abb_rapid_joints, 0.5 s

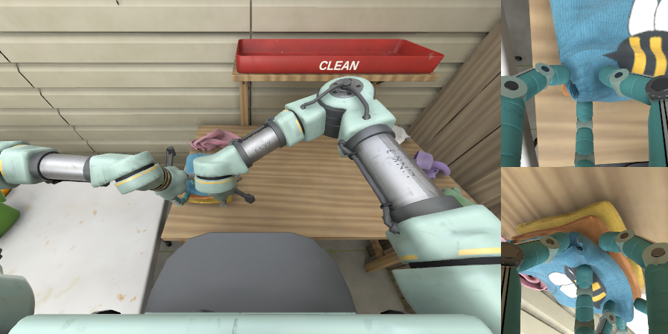R joints 98 -2 -107 116 -146 97 151, 426 89 71, 45 7 -89, -49 85 -19, 34, tips 0 -25 147, 22 12 147, -21 12 147. L joints 95 55 -108 142 -154 90 7, 427 216 72, 45 -7 -89, 44 -85 29, 33, tips 0 24 146, 21 -12 147, -21 -12 147. Torso joints 266. Base. Head 0 48. Camera 104 2 539, 67 0 -75, 0 -100 0
T_ROB_R: MoveAbsJ [98.2,-1.5,-107.2,115.5,-145.8,96.7,150.7], vmax, fine, tool0;
T_ROB_R: g_MoveTo 33.6;
T_ROB_R: Set_thumb [0.0,-25.0,146.8];
T_ROB_R: Set_index [21.5,12.2,146.6];
T_ROB_R: Set_middle [-21.3,12.4,146.7];
T_ROB_L: MoveAbsJ [94.6,55.4,-107.7,141.7,-153.7,89.6,7.4], vmax, fine, tool0;
T_ROB_L: g_MoveTo 32.7;
T_ROB_L: Set_thumb [0.0,24.5,146.3];
T_ROB_L: Set_index [21.1,-12.0,146.6];
T_ROB_L: Set_middle [-21.2,-12.1,146.5];
Set_torso [265.6];
Set_base [0.0,0.0,0.0];
Set_head [0.0,48.0];

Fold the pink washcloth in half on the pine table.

T_ROB_R: MoveAbsJ [99.3,-0.6,-105.0,115.0,-141.8,96.6,147.7], vmax, fine, tool0;
T_ROB_R: g_MoveTo 34.0;
T_ROB_R: Set_thumb [0.0,-25.1,146.8];
T_ROB_R: Set_index [22.2,12.1,146.6];
T_ROB_R: Set_middle [-21.5,12.4,146.7];
T_ROB_L: MoveAbsJ [96.6,56.0,-106.0,141.3,-148.1,89.8,5.9], vmax, fine, tool0;
T_ROB_L: g_MoveTo 33.3;
T_ROB_L: Set_thumb [0.0,24.8,145.9];
T_ROB_L: Set_index [21.6,-11.9,146.1];
T_ROB_L: Set_middle [-21.4,-11.8,146.0];
